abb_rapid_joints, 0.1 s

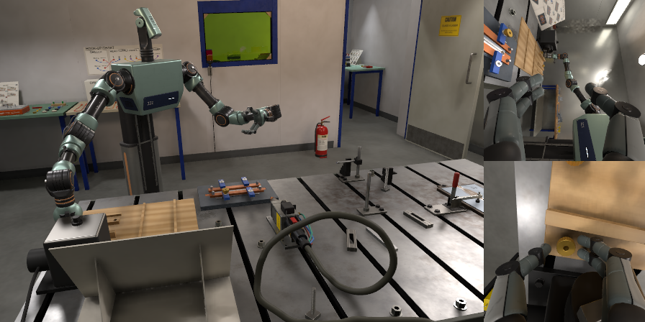R joints 26 52 40 46 -79 -101, 425 -701 33, 3 -2 -100, 45 89 0, 40, tips 0 -29 145, 12 27 147, -12 28 147. L joints 30 19 74 107 -99 100, 547 143 295, -6 -100 -4, -7 -4 100, 64, tips 0 41 146, 12 -40 147, -12 -40 147. Torso joints 774. Base. Camera 1572 -1182 707, -58 74 -34, 79 61 -4
T_ROB_R: MoveAbsJ [25.5,51.9,39.9,46.4,-79.0,-101.0], vmax, fine, tool0;
T_ROB_R: g_MoveTo 39.7;
T_ROB_R: Set_thumb [0.0,-29.1,145.3];
T_ROB_R: Set_index [11.5,27.5,146.9];
T_ROB_R: Set_middle [-11.5,27.8,146.7];
T_ROB_L: MoveAbsJ [29.9,18.6,73.8,106.6,-99.1,100.2], vmax, fine, tool0;
T_ROB_L: g_MoveTo 64.1;
T_ROB_L: Set_thumb [0.0,41.2,145.7];
T_ROB_L: Set_index [11.5,-39.9,146.6];
T_ROB_L: Set_middle [-11.5,-39.9,146.6];
Set_torso [773.6];
Set_base [0.0,0.0,0.0];

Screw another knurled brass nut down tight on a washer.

T_ROB_R: MoveAbsJ [26.0,51.4,38.9,45.7,-78.3,-101.5], vmax, fine, tool0;
T_ROB_R: Set_thumb [0.0,-29.2,145.2];
T_ROB_R: Set_index [11.5,27.4,147.0];
T_ROB_R: Set_middle [-11.5,27.5,146.7];
T_ROB_L: MoveAbsJ [29.8,18.7,74.0,106.7,-99.1,100.3], vmax, fine, tool0;
T_ROB_L: g_MoveTo 63.9;
T_ROB_L: Set_thumb [0.0,40.7,145.3];
T_ROB_L: Set_index [11.5,-39.7,146.8];
T_ROB_L: Set_middle [-11.5,-39.7,146.8];
Set_base [-0.2,0.1,0.0];
